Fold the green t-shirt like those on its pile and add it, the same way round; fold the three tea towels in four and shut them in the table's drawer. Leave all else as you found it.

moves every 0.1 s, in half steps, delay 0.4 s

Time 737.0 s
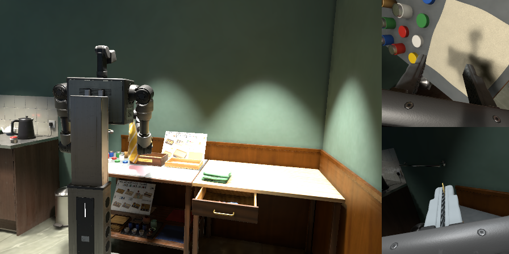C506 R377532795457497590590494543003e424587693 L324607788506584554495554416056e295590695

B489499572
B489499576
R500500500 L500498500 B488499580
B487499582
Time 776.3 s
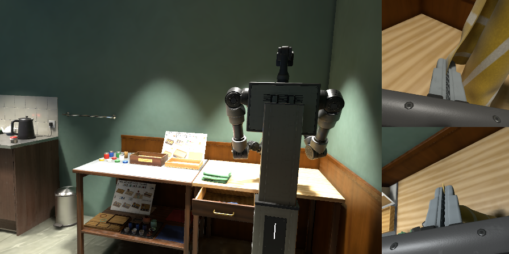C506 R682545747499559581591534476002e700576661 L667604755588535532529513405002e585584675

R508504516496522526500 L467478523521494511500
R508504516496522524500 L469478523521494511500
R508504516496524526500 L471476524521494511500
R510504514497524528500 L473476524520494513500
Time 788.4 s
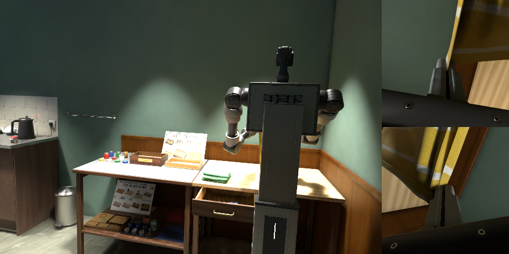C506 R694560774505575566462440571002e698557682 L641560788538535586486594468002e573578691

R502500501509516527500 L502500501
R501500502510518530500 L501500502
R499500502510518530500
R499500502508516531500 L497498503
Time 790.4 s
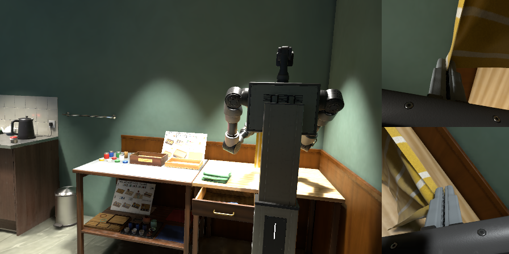C506 R694560776475554580556441558002e687565676 L639560790538535586486594468002e573577692

R501502502496508534500e520504497 L494500502
R501498502496508534500e520504497 L493500504
R500500500495508535500e521504494 L492500502
R500500500495506535500e521504494 L492498502
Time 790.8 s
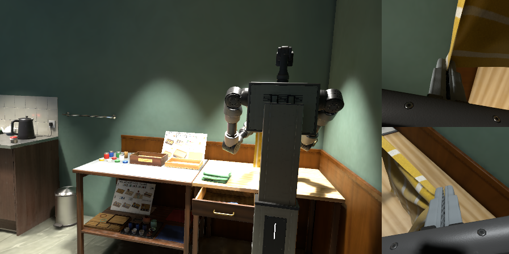C506 R693560776467548582574460553002e689564676 L638560791538535586486594468002e572577692

R500500500494506533500e521504494 L492498502
R500500500496504526500 L495500503
R500498500496504518500e514504496 L496500501
R500498500499502511500 L496500501
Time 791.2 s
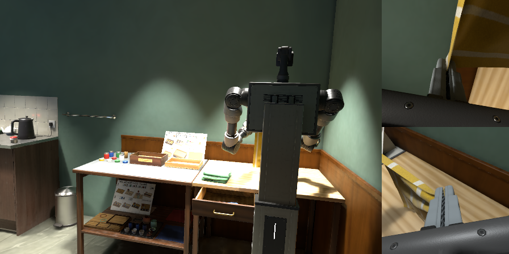C506 R693560777462542582584478550002e693565675 L636560791538535586486594468002e571578692

hold
hold
hold
hold
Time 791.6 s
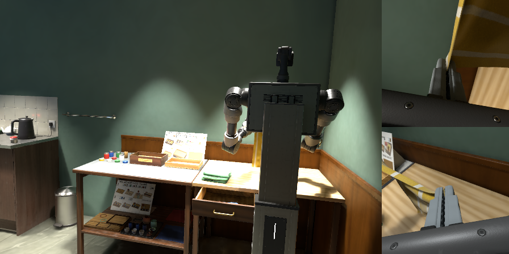C506 R693560777457537582588497547002e696566674 L635560792538535586486594468002e571578692

hold
hold
R500500500
hold
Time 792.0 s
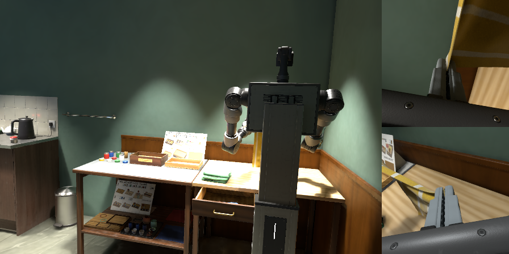C506 R693560777456536582588498548002e697566674 L635560792538535586486594468002e571578692

hold
hold
hold
hold
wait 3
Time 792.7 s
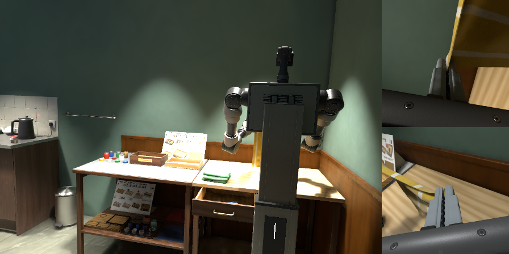C506 R693560777456536582588498548002e697566674 L635560792538535586487594468002e571578692

R511502501500502500500 L511502501
R521506503498504501500 L521506503
R533512506498506501500 L535510505501498502500
R539514508498508501500 L545512505
R542514510498508501500 L547512506498498501500
R541516508498508501500 L545516505498498501500
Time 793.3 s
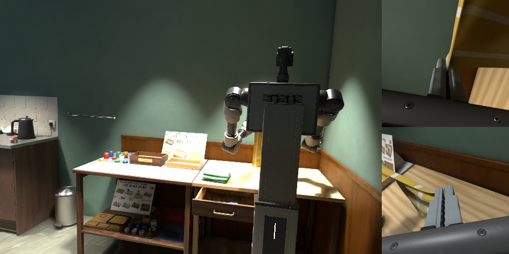C506 R694560777457536583588498547002e697566674 L636560792538535586487594468002e571578692

R538522504498506501500 L542522503498498501500
R535530499496506499500 L537530499
R528534495498506499500 L530534494497500503500
R521538492497504497500 L523538492
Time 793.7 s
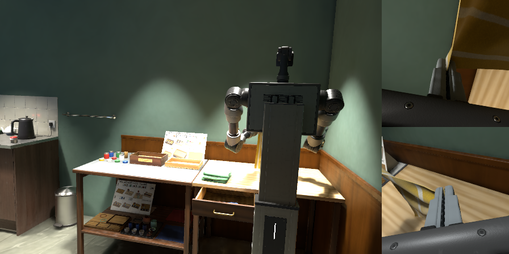C506 R702563779461537584591499543002e700567673 L645563794536535586486594467002e576576694

R505542486499500496500 L507540488494500502500
R492542484498498494500 L492542484494500502500e496514478
R476534486500498494500 L474534486
R463520491501496496500e470514487 L462522489496500501500
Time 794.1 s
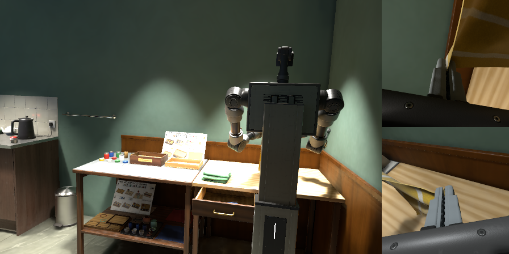C506 R709569779464539585592500539002e704568671 L652569793535537586485593466002e581574695

R453512494499496496500 L453512494
R450510497499494496500 L451512496
R451510496499494496500 L451510496498500501500
R453512494501494496500 L451510496
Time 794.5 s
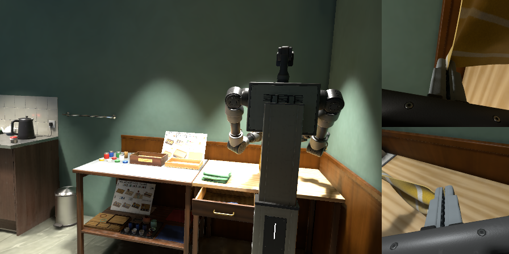C506 R707577776465541584592496540002e703571667 L650577791535540585484592463002e581577691

R450510492500494494500 L451510494498500501500
R451508494500494494500 L450512492
R451510494500494494500 L451510494498500501500
R453512494502494493500 L453512494
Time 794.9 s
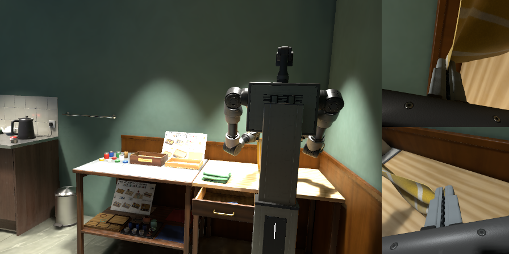C506 R697580775463542582590494544002e697573665 L640579790534542584484591461002e573580688

R464508495503494495500 L464508495499500502500
R476506494501496498500 L474506496e486506487
R489502497499498498500 L487502499
R496502499
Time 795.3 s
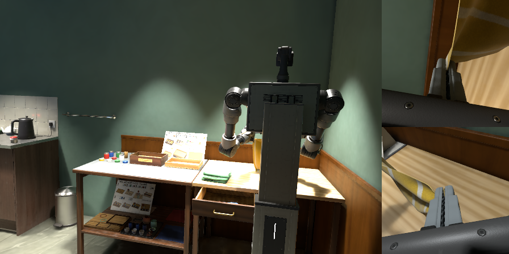C506 R686582774461544581587490548002e692575663 L630581788534543584484590460002e566582685

hold
hold
hold
hold
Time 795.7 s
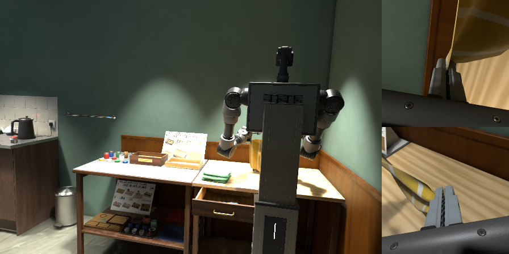C506 R682583773460544580586487550002e689576661 L625583788534543583483590460002e562583683

hold
hold
hold
hold
R498506486501498496500 L498504486498500501500
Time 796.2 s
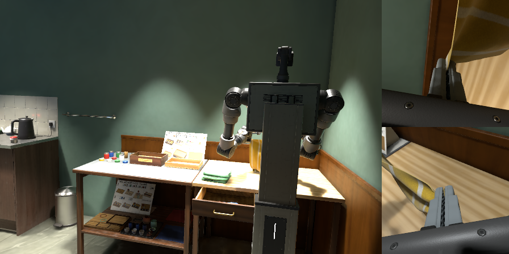C506 R682583773460544580586487550002e689576661 L625583788534543583483590460002e562583683

R499512471502496491500e491512480 L499510471
R497518455501496489500 L497518455496500501500
R494520446503494487500 L494520446494500502500
R493524440502494483500 L495524441494500502500
R495526441502492483500 L495526441494500502500
R494530446501490481500 L496532445494500502500
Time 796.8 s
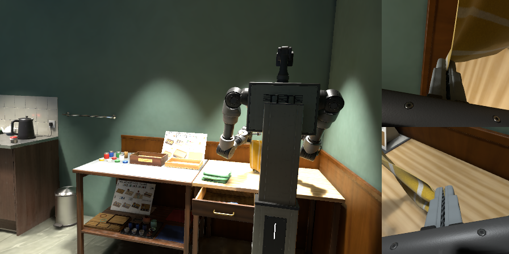C506 R682585770460545580585484551002e688578659 L625584784534544583483590459002e561584681

R493534450503490479500 L495536450493500504500
R493538450504488476500 L493538450493500504500
R493540450504488476500 L493540450492500502500
R493540450502488477500e495518450 L493538450494500502500e493510456
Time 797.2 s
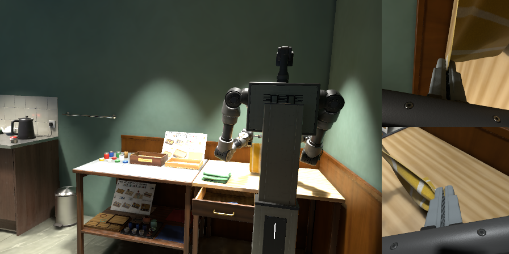C506 R680589759462548579581475554002e686583650 L624589774534548581482588456002e558587673

R493540450502488477500 L495540450493500504500
R493540450504488476500 L493540450493500504500
R494540452504488476500 L494540452493500504500
R492542453502488477500 L492542453492500502500
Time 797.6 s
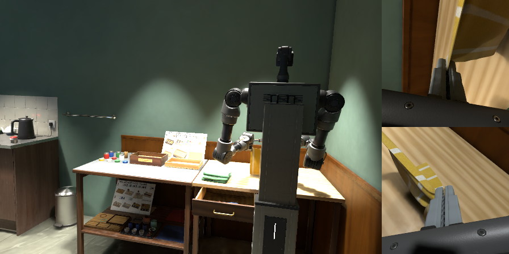C506 R679597748464553577569460560002e687587639 L623597762533553578480585451002e555589665

R492542453500486475500 L492544453492500502500
R492544453500486477500 L490544453493500504500
R492544454500486477500 L490544455493500504500
R492546453500486477500 L490544455491500504500
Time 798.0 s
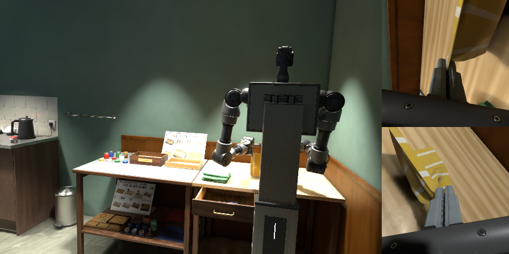C506 R677606737467557575556448564002e686590628 L622606752532557576478582447002e553590657

R492544453500488477500e493502448 L490544455491500504500
R492544454500488477500e492502446 L490544455493498504500
R492544454500486477500e497500449 L490544453492498502500
R494544454500486475500 L490546453492500502500
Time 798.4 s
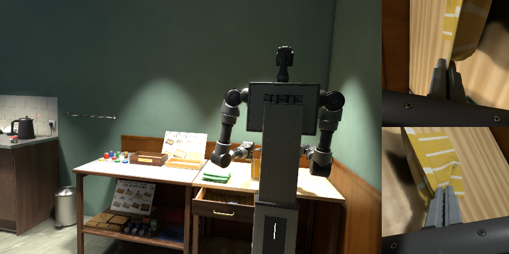C506 R675615728469562572540440569002e687592617 L620615742530562572476579443002e550591649

R494544454500486477500 L490544455491500504500
R494544454498486478500 L490544455491500504500
R494546454496486478500 L490544455493500504500
R494544454496488478500 L488546455493500504500
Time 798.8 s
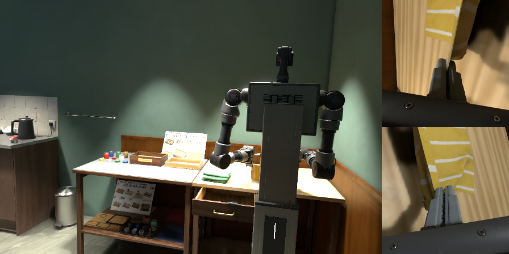C506 R673624718472567569523435572002e686592607 L618624732529566569475575438002e549591642

R494546454496488478500 L486546456491498504500
R494546452496486478500 L486544456491498504500
R494546454494486479500 L488544455491500504500
R494542452495488481500e500494469 L486542456491500504500
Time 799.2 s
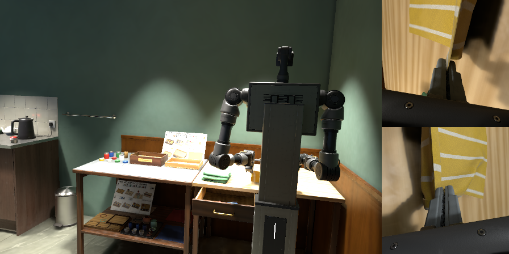C506 R671633709475571566505433574002e688592598 L616633723527571565473571435002e547590635

R494540452493488481500e498494469 L486540454491498504500
R496532460494490485500e498494478 L486532462493498504500
R499522473495494489500 L489522474
R502514485 L491512488496500501500
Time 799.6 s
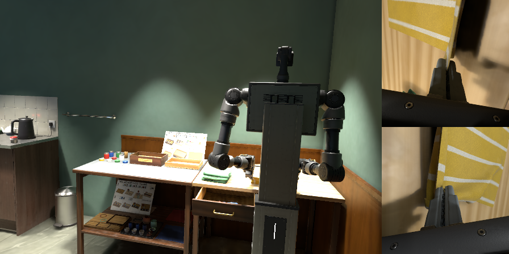C506 R668642700479576561488436576002e689591590 L614642713526576560471565430002e545590630

hold
hold
hold
R509502502 L503498505501498502500
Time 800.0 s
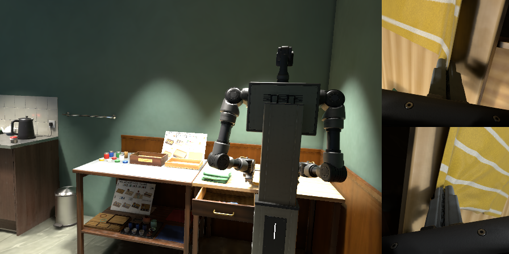C506 R666648692482580558478439576002e688589585 L613648706524578557470562427002e544589626

R509502504499502496500 L507498504503498503510
L505500505503498503507
R507500502 L501500504501498502500
hold
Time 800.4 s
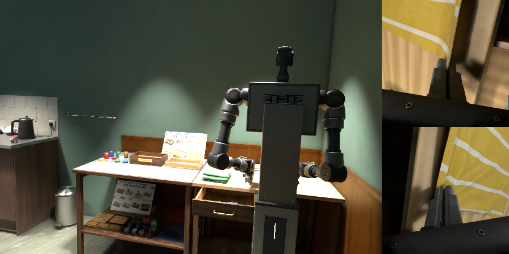C506 R666648692482580558477440576002e688589585 L612649706524579556470561427002e544588625

L502498499500500500506
hold
hold
R500498500
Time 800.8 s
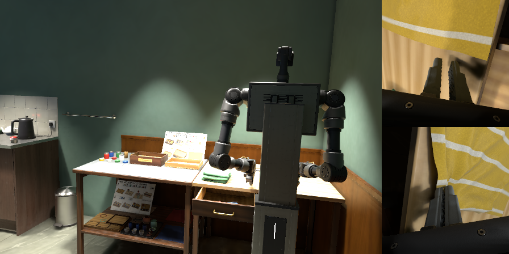C506 R668649692484580557477440577002e689589585 L614648706523579557470562427008e546589625

hold
R502498493501498498500 L496494493
R505496486501494496500 L494486483500500500504
R506494482503492495500 L492480477
